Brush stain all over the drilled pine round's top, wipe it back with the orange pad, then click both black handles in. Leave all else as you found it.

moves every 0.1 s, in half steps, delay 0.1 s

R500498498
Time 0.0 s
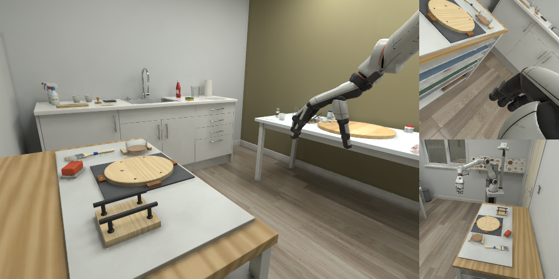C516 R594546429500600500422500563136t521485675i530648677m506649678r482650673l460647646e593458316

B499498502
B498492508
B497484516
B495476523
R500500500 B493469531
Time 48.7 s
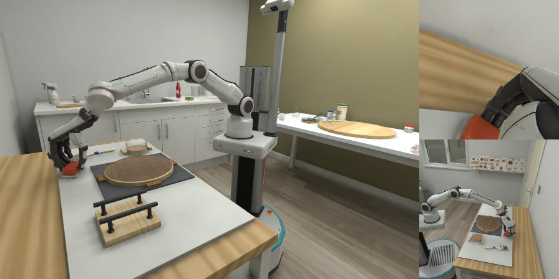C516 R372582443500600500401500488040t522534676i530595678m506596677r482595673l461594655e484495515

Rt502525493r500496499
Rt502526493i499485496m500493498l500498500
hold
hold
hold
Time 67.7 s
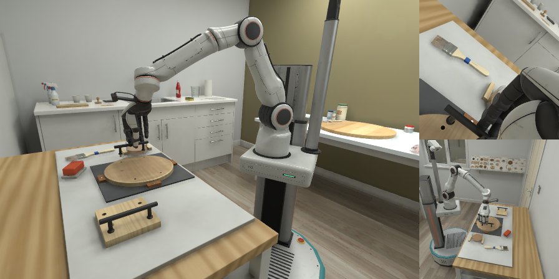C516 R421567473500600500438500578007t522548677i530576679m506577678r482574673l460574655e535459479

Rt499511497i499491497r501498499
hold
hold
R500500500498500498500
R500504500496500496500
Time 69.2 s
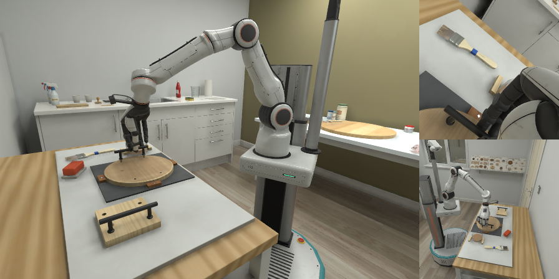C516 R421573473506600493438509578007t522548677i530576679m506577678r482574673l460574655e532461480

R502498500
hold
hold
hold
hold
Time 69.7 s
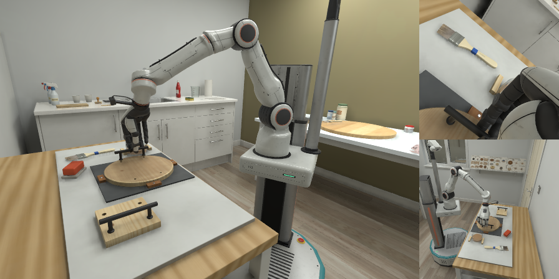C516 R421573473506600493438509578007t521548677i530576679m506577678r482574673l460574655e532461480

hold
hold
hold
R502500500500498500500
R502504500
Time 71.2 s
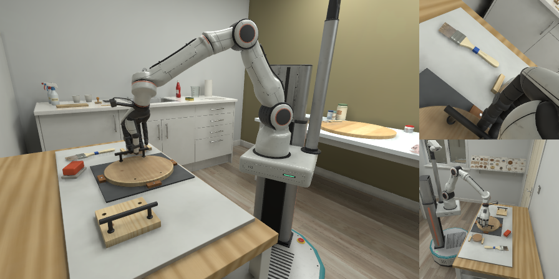C516 R421575473506600493437509577011t521546677i530578679m506578678r482575673l460576655e531461480

Rt500495500i500507500m500508500r500508500l500508500
Rt500497500i500511500m500508500r500509499l500508500
Rt500501499i500507499r500509500l500510500
Rt500503499l500508500
R502494498502502502500
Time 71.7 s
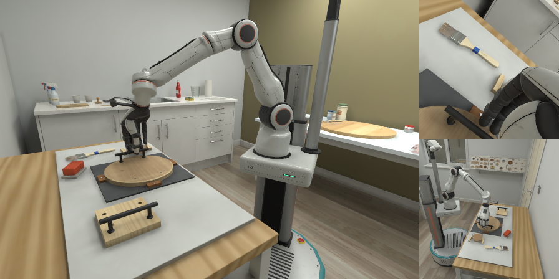C516 R421575473506600493437509577023t521543677i530588678m506587678r482586672l460587655e531461480

R497480488509506507500t500502500r500501500
R492468481515508511500
R495476486511506509500
R500492496
hold
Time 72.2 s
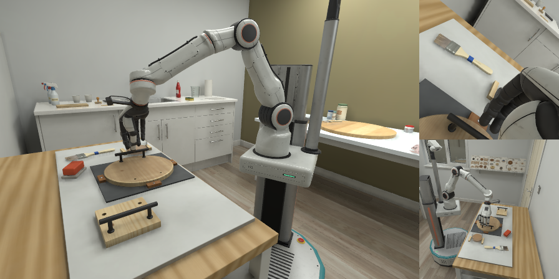C516 R419570470499600500441499581020t521546677i530588678m506587678r482588673l460591655e532462477

hold
Rt500503500i499497500m500498500r500497500l501498500
Rt500505500i499495500m500495500r500495500l501496500
Rt500505500i500495500r500495500
Rt500505500i500495500m500495500r500495500l500496500
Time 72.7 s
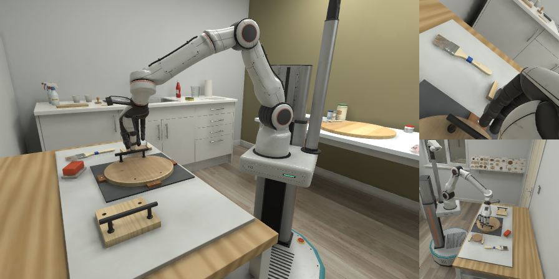C516 R419570470500600500441499581016t521548677i530585678m506585678r482585673l461589655e532462477

Rt500504500i500495500m500495500r500495500l500496500
Rt500504500i500495500m500495500r500495500
Rt500504500i500494500m500495500r500495500l500496500
Rt500505500i500494500m500495500r500495500l500496500
Rt500505500m500496500
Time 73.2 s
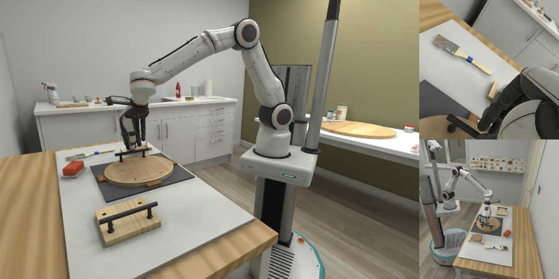C516 R419570470500600500441499581000t522556677i530576678m506576678r482577673l461582655e532462477

R502504500t500504499i500497499m500499500l500495500
R502512500t501512496i499493497m500497499
R502516500t500505498i500496498m500499499
R504514502t500503499i500496499m500499500r500496500l500495500
R504518500t501506499i500495499m500498500
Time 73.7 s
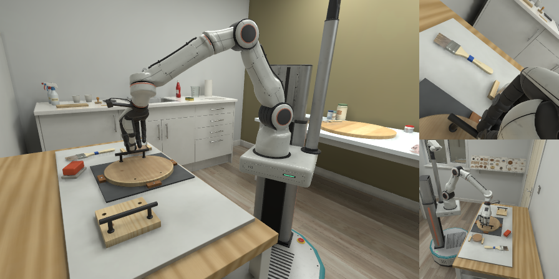C516 R419572470499600500441499580000t521559676i530574678m506574677r482574673l461577655e531462477

R504522500
R504522500t501506498
hold
hold
R508488495t501502499i499497499m500499499r500502500l500503501
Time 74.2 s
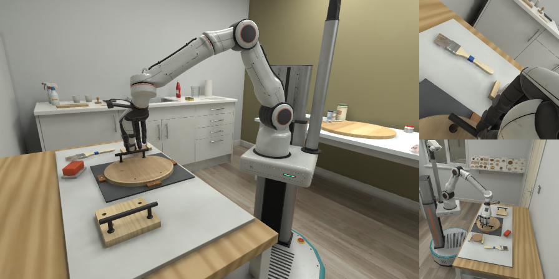C516 R419572470499600500440499580000t521560676i530575679m505575678r482570673l461573655e531462477

R512458483t500492500i500507500m500507500r500509500l498512501
R523448442t501485501i500516501m500522503r499527502l499521501
R533456404t501479501i500519500m500517500r500521501l500523500
R539470386t500483500i500514500m501512498r501511499
R541478384500502498500i500509499m500505498r501506498l501508499
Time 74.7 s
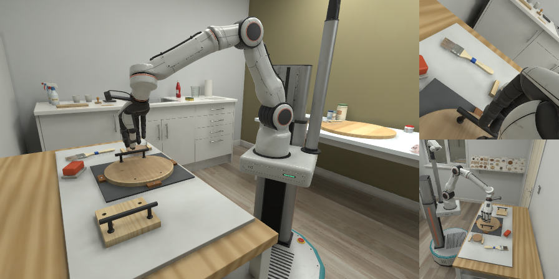C516 R423564459499600500441499581024t522545677i530588679m505592680r482592674l460593656e535461474

R543486381r500505499
R543492379t500499500
R543496381m500501500
R541498382
R541500382
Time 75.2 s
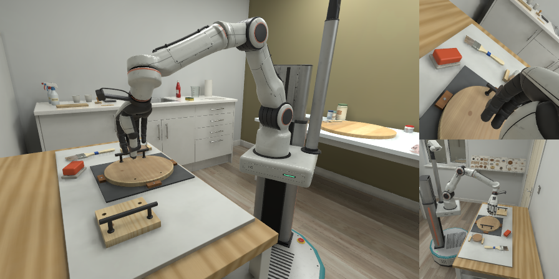C516 R435560423499600501442499581040t521536676i530597678m505597678r482598672l461601655e536465459

R543500381
R543498381
R541498384500500498500
R539498386
R539500388498500500500
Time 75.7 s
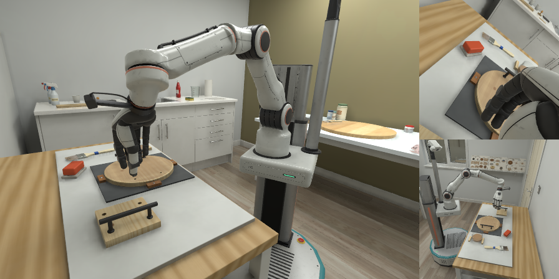C516 R446560394500600501442499582040t521536676i530597678m505597678r482598672l461601655e535473446

R532500411
R522500436
R511498469
R503498492
hold
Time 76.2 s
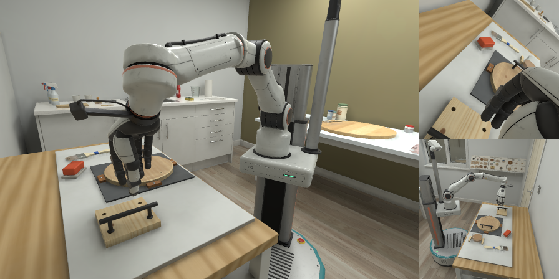C516 R453561372499600501442499582040t521536676i530597678m505597678r482598672l461601655e534485433

hold
hold
hold
R498498504
hold
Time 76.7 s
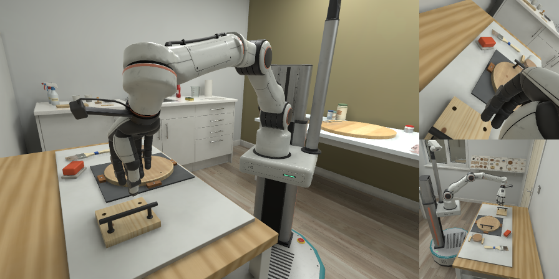C516 R453561372500600500442499582040t521536676i530597678m505597678r482598672l461601655e534484433

hold
hold
R508528495t500504500i500494500m500495500r500495500l500495500
R513558489
R515568489t500504500i500494500m500495500r500495500l500495500
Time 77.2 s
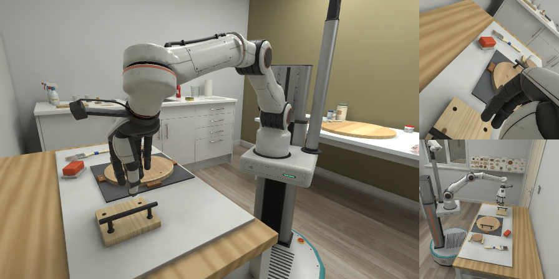C516 R454565371500600500442500582036t522538676i530594678m505595678r482595673l461598655e534486432

R509554493t500504501i500494500m500494500r500495500l500495500
R506540497t500503500i500494500r500495500l500495500
R504524500t500504500i500493500m500494500r500495500l500495500
R502510502t500506500i500493500m500494500r500495500l500495500
Ri500493500m500494500r500495500l500495500
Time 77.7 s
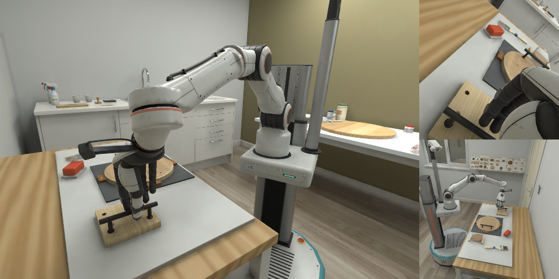C516 R455577369500600501442499582021t522543677i530584679m505586678r482588673l460590655e534489430

Rt500505500i500493500m500494500r500495500l501495500
Rt499505500i500493500m500494500r500495500l501495500
Rt499503500i500496500m500494500r500495500l500495500
Rt500501500i500498499m500494500r500495500l500495500
Rt500506498i499494498m500499499r500492500l500492500
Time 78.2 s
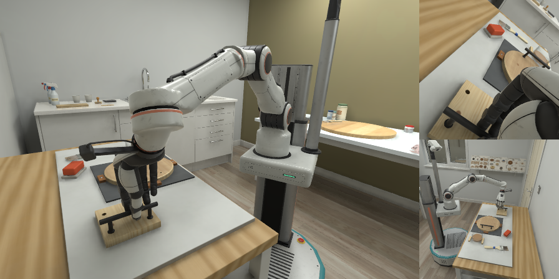C516 R455577369500600500442499582009t521548678i530577679m505578679r482580673l461582655e534489430

Rt501510497i499493498r500492500l500492500
Rt501514496i499492497m500499498r500496500
hold
Rr501497499
hold
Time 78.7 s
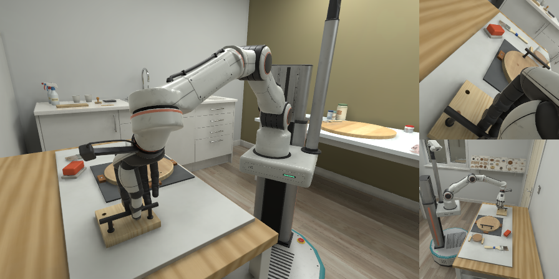C516 R455577370500600501442499581007t522548677i530577679m505577678r482575674l461573655e534489430

R500496502
R500480502
R500460504
R500440518
R496434539
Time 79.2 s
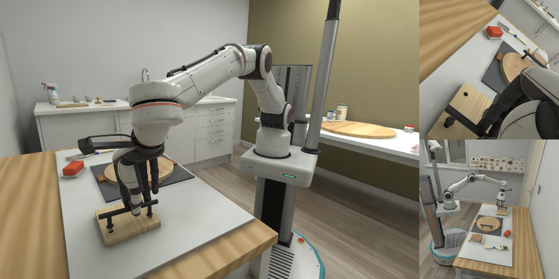C516 R455572370500600500442499581007t522548677i530577679m505577678r482574674l461573655e535485432

R493454569500498500500
R489484595
R488498606500498498500
R488498608
R488496608502498500500
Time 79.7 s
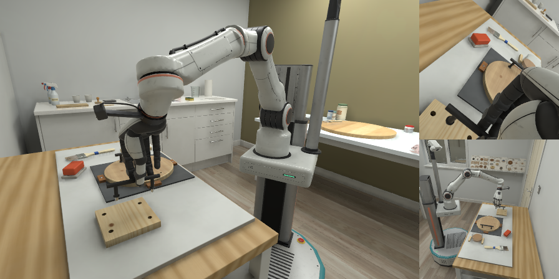C516 R452564392500600500440500580007t522548677i530577679m505577678r482574674l461573655e539469449

R488498606
R488498606502498502500
R488498606500498502500
R488498606500498500500
R490500601502498500500t499512497r500497498
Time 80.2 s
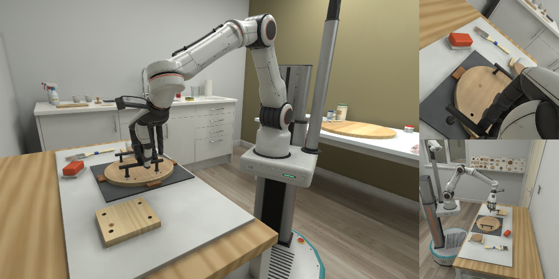C516 R449564418500600499438500579007t522549677i530577679m505577678r482574674l461573655e543460462

R491508579
R495516553
R498514526
hold
hold
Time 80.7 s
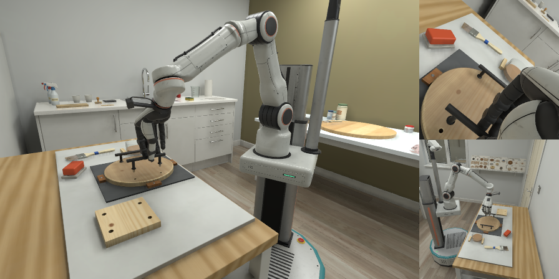C516 R447567437500600500438500578007t522548677i530577679m505577677r482573673l461573655e546457470

hold
hold
hold
hold
R502498500
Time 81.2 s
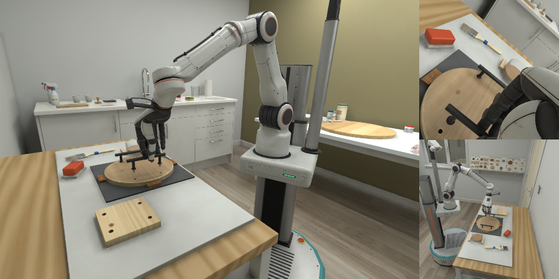C516 R447567437500600501438500578007t522548677i530577679m505577677r482573673l461573655e546457470

hold
hold
hold
R502500500498498500500
R502504498
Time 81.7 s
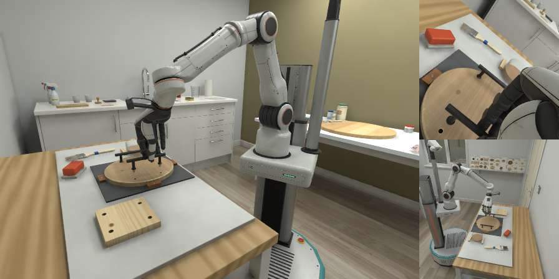C516 R447567437500600500438500578007t522548677i530577679m505577677r482573673l461573655e546457470

R504506498498498498500
R504508496498498498500
R504508496496498498500t498512496i500492498
R504508496496496498500
R504506498
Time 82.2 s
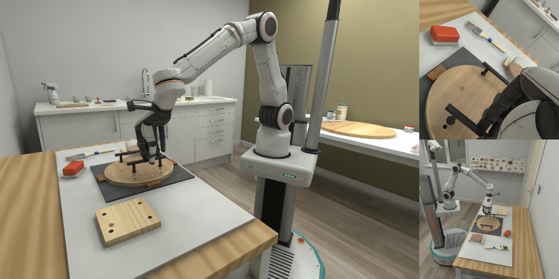C516 R448570435502600498436503577007t522549677i530578679m505577678r482573673l461573655e545457470

R502506500498498500500
R502506502
R500508502
R500508502
R502510502
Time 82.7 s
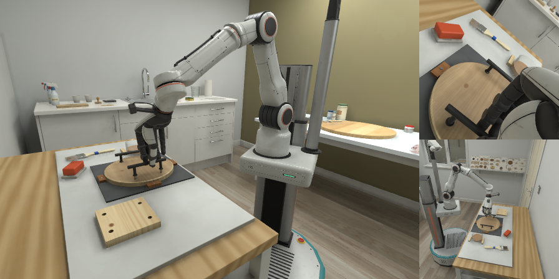C516 R448572435502600497435504576007t522549677i530577679m505577678r482573673l461573655e545457469

R502510502
R502498502
R502496502
hold
hold
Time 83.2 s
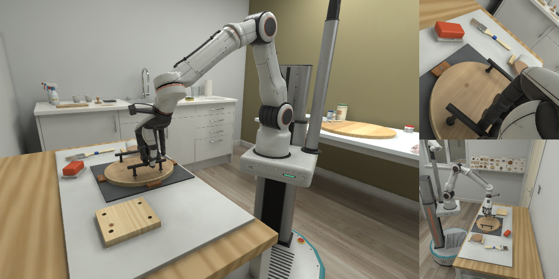C516 R448572435502600497435504576007t522549677i530577680m505577678r482573673l461573655e545457470

hold
hold
hold
R502500502
R502502502498502498500
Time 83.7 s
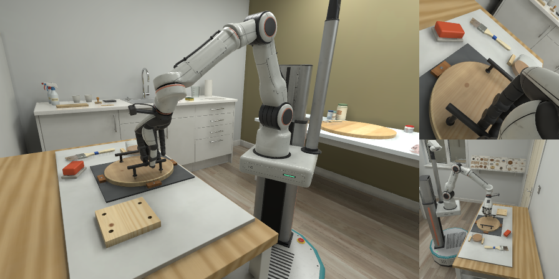C516 R448573435502600497435504576007t522549677i530577680m505577678r482573673l461573655e545457469

R502506502
R502510502500500500500
R502498502500500500500
hold
hold
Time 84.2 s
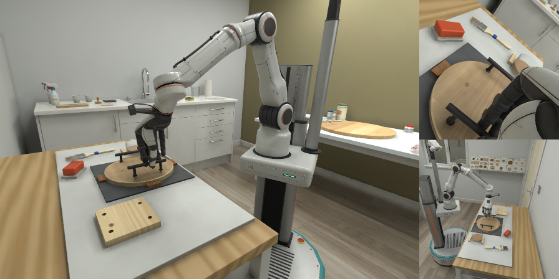C516 R448573435503600496435505576007t521549677i530577680m505577677r482573673l461573655e545457470

hold
hold
hold
R502492500
R502488500502500502500
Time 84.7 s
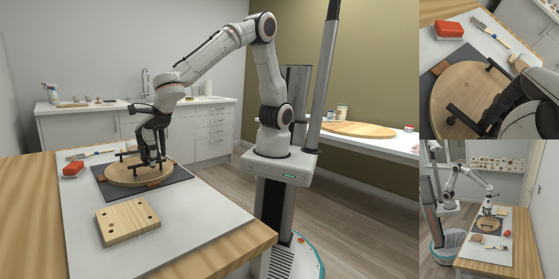C516 R448573435503600496435505576007t521549677i530577680m505577677r482573673l461573655e545457470

R502488498506500503500
R502492496511500505500i499491496m501500500
hold
hold
R500498502500500500500
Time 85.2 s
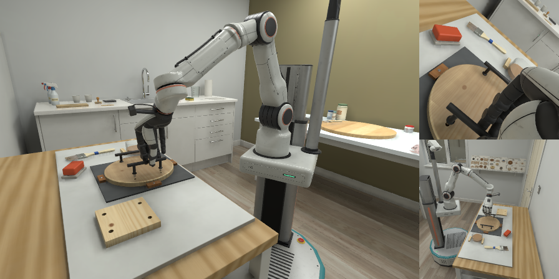C516 R448571434500600501435499576007t521549677i530577679m506577678r482574673l461573655e545458468

hold
hold
R500502502500500496500
R500504504499500492500
R500506504
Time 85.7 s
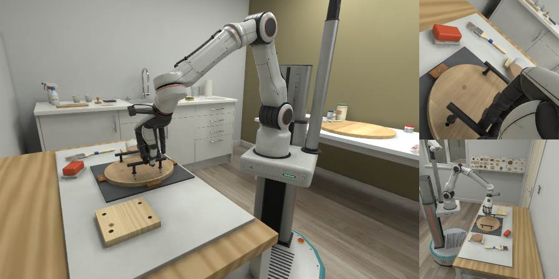C516 R448571435502600502435500576007t521549677i530577679m506577678r482574673l461573655e544458468

R500504502
R502506500
R502508502
R502510502
R500510502
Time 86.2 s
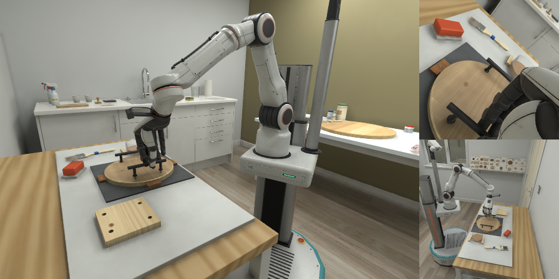C516 R448573435504600501435501576007t521549677i530577679m506577678r482574673l461573655e543459467

R502508502
R502506502
hold
hold
hold
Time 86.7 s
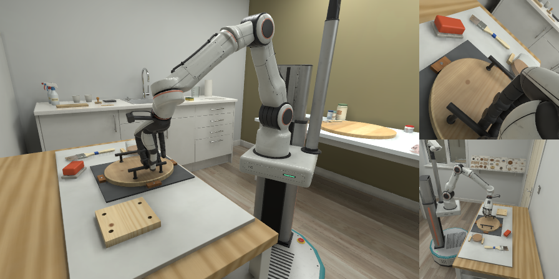C516 R448576435504600501435501576007t521549677i530577679m506577678r482574673l461573655e542459467

Rt500506499i500496499r500498499
Rt499500500i500499500r500499500
Rt500499500i500501500m500501500r500501500l500501500
Rt500499500i500502500m500502500r500502500l500502500
Rt500499499m500503500r500503500l500503500
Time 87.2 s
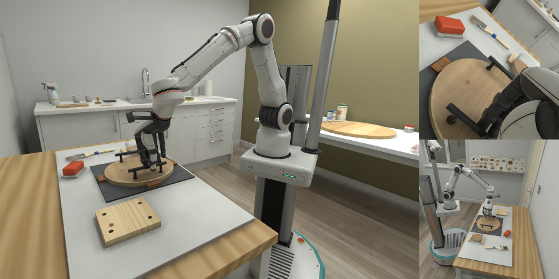C516 R448576435504600501435501576009t521547677i530578679m506578678r482574673l461573655e542459467

Rt500498499i500503499m500504500r500503500l500504500
Rt500495500i500510500m500508500r500510500l500509500
Rt500496500i500508499r501510499l500509500
Rt500499500r500509500l500509500
Rt500502500r500504500l500508500
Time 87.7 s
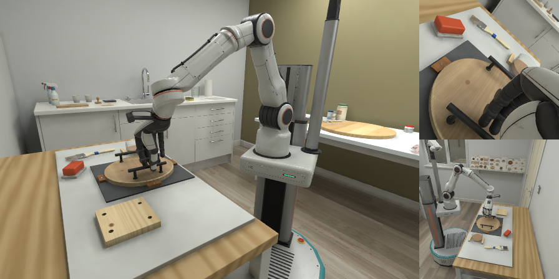C516 R448576435504600501435501576023t521543677i530588678m506587678r482585672l461584655e542459467

R498488496500504502500t500503500i499500500
R493470489499514506500
R493468489499516506500
R496482496498510504500i500499500
hold
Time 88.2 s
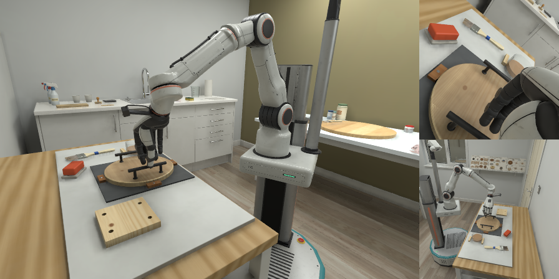C516 R446571433500600500442500581021t521546676i529588678m506587678r482588673l461591655e542459466

R500500502500500500500
hold
Rt500505500i500495500m500496500r500495500l500495500
hold
Ri500495500m500496500r500495500l500495500
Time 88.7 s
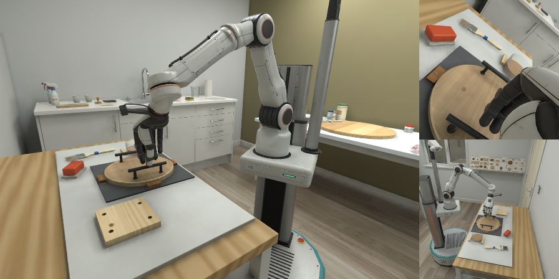C516 R446571433500600500442500582018t521547676i530586678m506586678r482587673l461590655e542460466

Rt500504500i500495500m500495500r500495500l500495500
Rt500504500i500495500r500495500l500495500
Rt500504500i500495500m500495500r500495500l500495500
Rt500504500i500495500m500495500r500495500l500495500
Rt500504500i500496500m500495500r500496500l500496500
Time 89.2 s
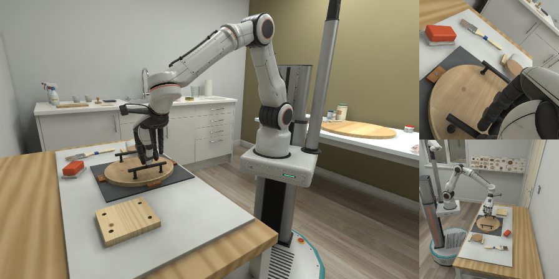C516 R446571433500600500442500582003t521554676i530578678m506579678r482578673l460581655e542460466

R502502502t500504500i500497500m500496500
R502508502t500502499i500498499m500500499
R502512500t501510497i500493498m500498499
R500514500r500496500l501496500
R502518502t500506499i500495499
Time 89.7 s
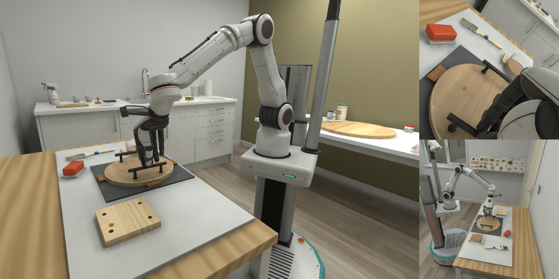C516 R446572433500600500442500582000t521558676i530574678m506575677r482574673l460577655e541460465

R502524502
R502526502
hold
hold
R504490500t501503499i499499499m500501500r500503500l499502501
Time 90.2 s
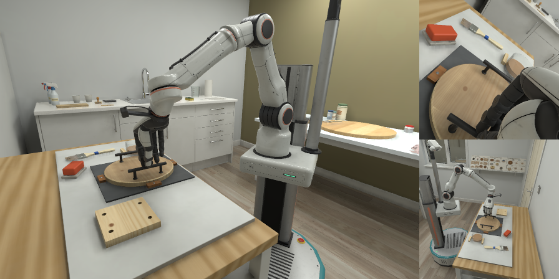C516 R446572433499600500442500582000t521558677i530573679m506575678r482570673l461573655e541460465

R504452502t501491500i500509501m500507500r499515501l499509501
R513416509t501482501i501520501m500522501r499530502l498522501
R526398518t500475500i500527499m500519500r501523501l498527500
R541406530t499480500m500513499r502511498l501520499
R554418539m500510500r501507498l502510499
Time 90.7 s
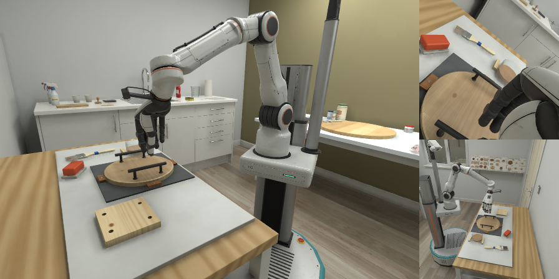C516 R449557435499600500442500582029t522542677i531592679m506592678r481596674l459594656e548456471

R561422544t500496500i500503500l502505499
R562424544
R552438537
R541452528
R522474516
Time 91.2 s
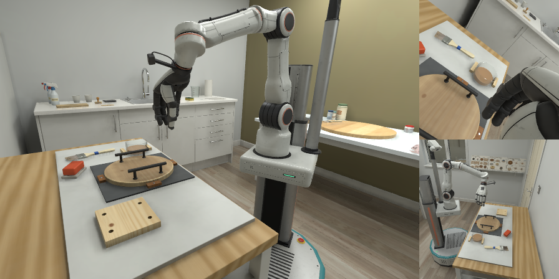C516 R464535446499600499443500582050t521531677i530602678m506602678r482603672l461606655e569450486

hold
hold
R500500500
hold
hold
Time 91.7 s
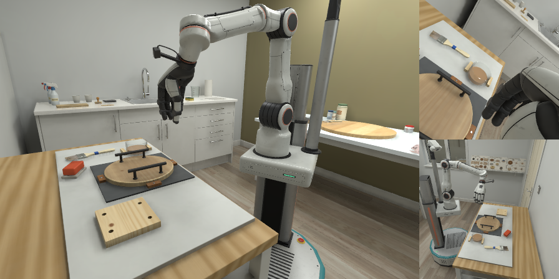C516 R466533447500600500443500582050t521531677i530602678m506602678r482603672l461606655e569450487

hold
hold
hold
hold
hold
